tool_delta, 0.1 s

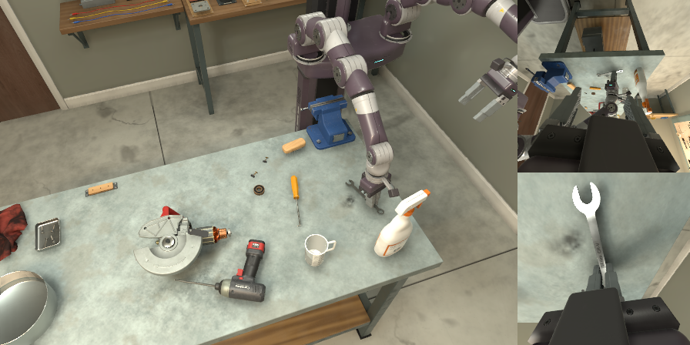R 351 1083 722, 7 99 -11, 82 0 57, 10. L 621 797 864, -56 81 -16, 12 -11 -99, 80. Base. Camera 2007, -3 78 62, 100 3 0

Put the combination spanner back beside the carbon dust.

R500500502500500500490
